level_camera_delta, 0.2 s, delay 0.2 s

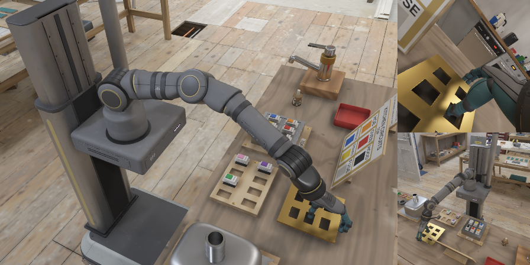R 305 761 501, 2 100 -1, 89 -2 -46, 67, tips 13 -1 105, 18 79 106, 3 78 105. Base. Camera 787, -3 66 75, 100 4 0

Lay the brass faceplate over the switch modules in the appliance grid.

R500500500500500500467t501525499i500482500m500489500
